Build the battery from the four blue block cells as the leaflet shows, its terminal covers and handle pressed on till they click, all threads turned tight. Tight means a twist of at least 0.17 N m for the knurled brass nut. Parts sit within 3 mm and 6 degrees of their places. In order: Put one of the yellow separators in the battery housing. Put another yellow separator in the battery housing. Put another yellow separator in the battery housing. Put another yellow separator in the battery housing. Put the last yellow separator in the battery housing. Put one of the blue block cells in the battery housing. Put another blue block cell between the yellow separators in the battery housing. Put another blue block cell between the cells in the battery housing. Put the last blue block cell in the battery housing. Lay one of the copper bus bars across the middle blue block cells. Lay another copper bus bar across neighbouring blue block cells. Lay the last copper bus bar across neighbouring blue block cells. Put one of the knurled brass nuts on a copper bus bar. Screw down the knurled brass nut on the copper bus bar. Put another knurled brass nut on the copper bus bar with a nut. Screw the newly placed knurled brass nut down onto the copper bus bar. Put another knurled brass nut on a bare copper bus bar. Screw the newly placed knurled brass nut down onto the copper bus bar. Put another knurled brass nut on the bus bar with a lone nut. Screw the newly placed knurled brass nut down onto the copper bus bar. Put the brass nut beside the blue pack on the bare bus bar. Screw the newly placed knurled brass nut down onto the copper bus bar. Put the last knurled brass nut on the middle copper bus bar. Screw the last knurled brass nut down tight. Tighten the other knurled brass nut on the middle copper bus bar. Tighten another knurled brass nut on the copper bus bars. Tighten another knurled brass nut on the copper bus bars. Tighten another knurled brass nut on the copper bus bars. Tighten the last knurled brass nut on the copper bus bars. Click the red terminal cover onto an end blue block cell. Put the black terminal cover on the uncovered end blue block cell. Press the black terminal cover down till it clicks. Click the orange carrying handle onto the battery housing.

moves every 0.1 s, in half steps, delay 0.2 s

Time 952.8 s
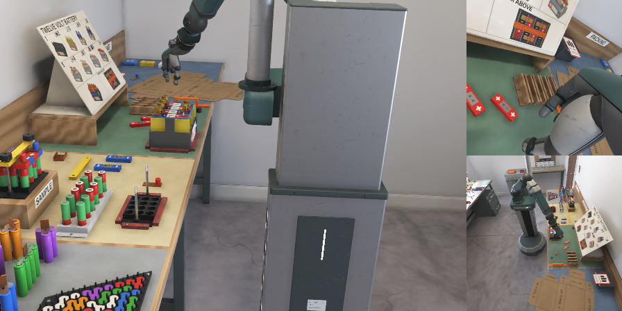C522 R453614703500600499437501578020t515523624i515571626m506544574e516503631

R527588571501510501500
R520596552501506501500
R517590538503504500500
R514572526501504501500
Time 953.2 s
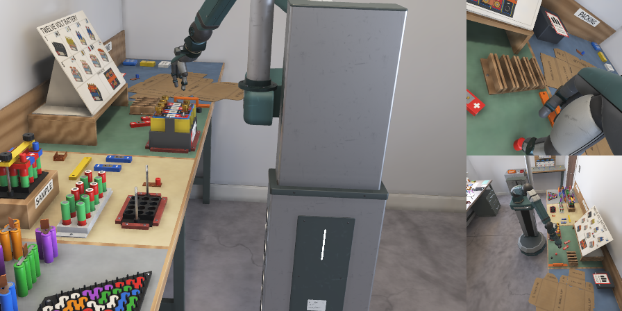C522 R458626722500600499444501583020t515523624i515571626m506544574e516519643

R511554521
R508530512
R504514504
hold
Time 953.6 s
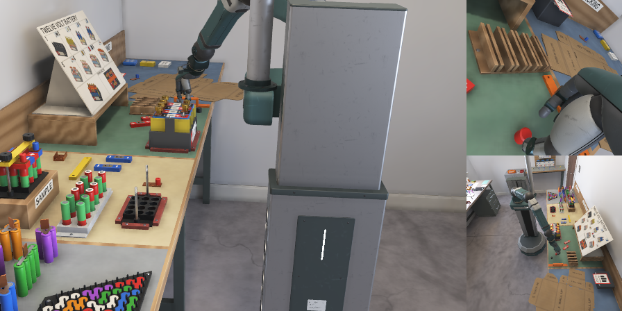C522 R461642728500600499447500585020t515523624i515571626m506544574e516534648

R500500500500500500500
hold
hold
R500508497
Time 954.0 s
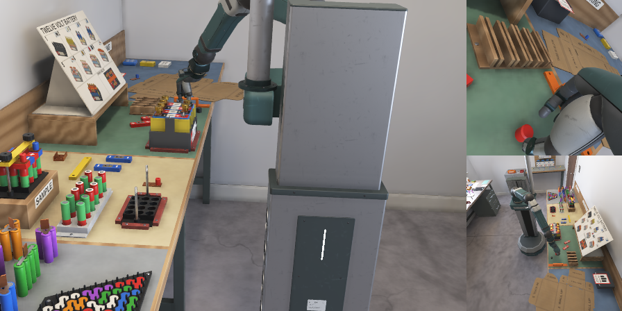C522 R461644729500600500447500585020t515522624i515571626m506544574e516536648

R501520493
R501528493
R501528496
R500518500
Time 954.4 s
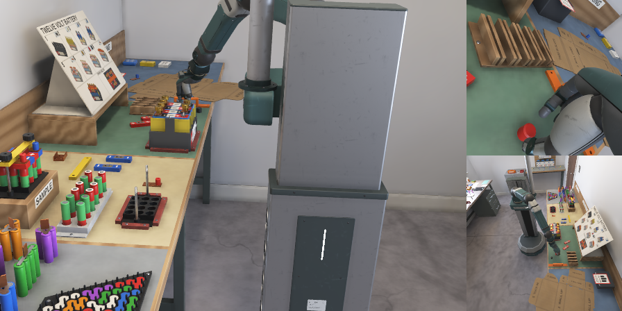C522 R461646728500600500447500585020t515523624i515571626m506544574e516537648

R500508500
hold
hold
Rt500503500i500497500
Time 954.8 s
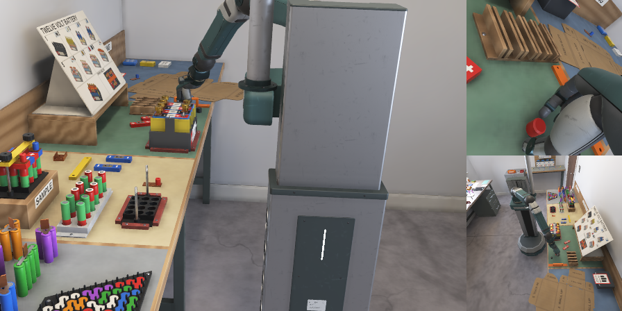C522 R461650728500600500447500585020t515522624i515571626m506544574e516540649

Rt500505500i500494500
Rt500505500i500494500
Rt500505500i500494500
Rt500504500i500494500
Rt500504500i501494500
